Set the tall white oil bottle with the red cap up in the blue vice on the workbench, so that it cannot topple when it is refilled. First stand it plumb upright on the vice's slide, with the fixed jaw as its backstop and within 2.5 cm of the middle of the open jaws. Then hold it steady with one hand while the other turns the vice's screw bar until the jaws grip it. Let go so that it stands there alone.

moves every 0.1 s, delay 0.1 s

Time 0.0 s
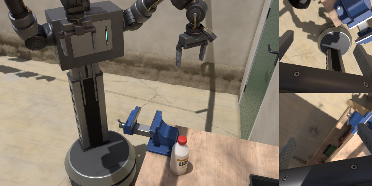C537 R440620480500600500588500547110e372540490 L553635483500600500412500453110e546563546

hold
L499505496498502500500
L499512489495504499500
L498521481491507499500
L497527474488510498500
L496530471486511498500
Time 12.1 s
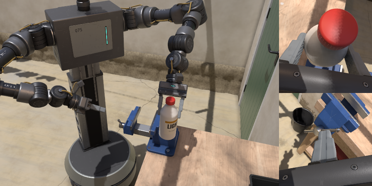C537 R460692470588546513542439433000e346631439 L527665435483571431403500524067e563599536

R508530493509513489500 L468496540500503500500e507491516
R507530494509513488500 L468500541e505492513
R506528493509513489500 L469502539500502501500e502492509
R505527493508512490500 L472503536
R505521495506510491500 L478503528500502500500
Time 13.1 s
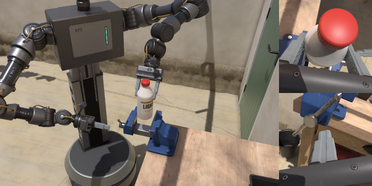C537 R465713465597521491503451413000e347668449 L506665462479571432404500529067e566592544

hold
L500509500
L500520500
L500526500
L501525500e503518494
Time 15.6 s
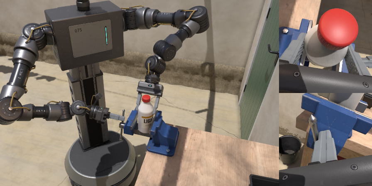C537 R483706474597521490502451413000e364671446 L507685461479570432404500529067e569608540

R508525528
R505532521
R502536512
R498535498
R495533486
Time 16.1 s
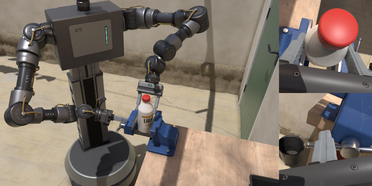C537 R486718482598520491502451413000e370683453 L507685462479570432404500529067e569608540

R492528476
R490523469
R489511464 L501501499
R489499463e489480487
R490486466 L500501499
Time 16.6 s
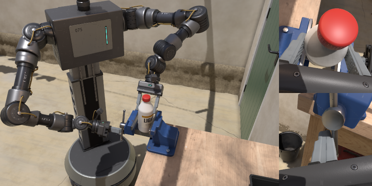C537 R482726470598520492503451413000e366682453 L507685462479570432404500529067e569608540

R492478469
R495469476
R498465486
R501464499
R504467511
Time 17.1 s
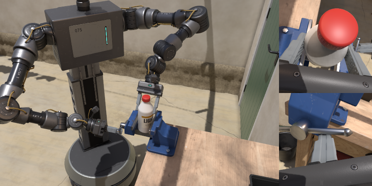C537 R480714461597522492503451413000e361671447 L507685461479571432404500530067e569608540

R508471522e508495496
R510478529 L500501500
R511489534
R511502535
R510513533
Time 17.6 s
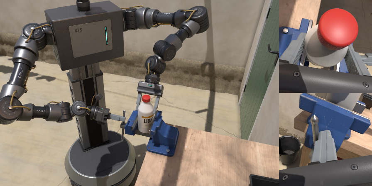C537 R484705472597521490502451413000e365670445 L507685461479571432404500529067e569608540

R508522529
R506531523
R503536516
R499538504e503513509
R496536492
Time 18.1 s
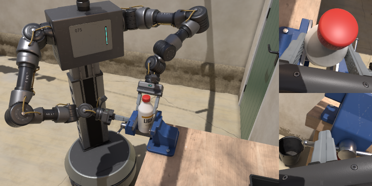C537 R487717481598520491502451413000e371682453 L507685461479570432404500529067e569608540

R493531481 L500501500
R490526473
R489517466
R488507462
R490494464
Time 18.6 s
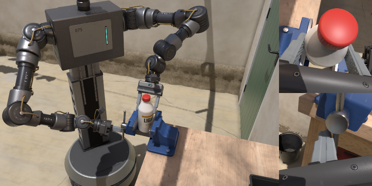C537 R484726471598520492503451413000e368682453 L507685462479570432404500529067e569609541

R491483468
R493473472
R495468479
R498469491e495479490
R501476501
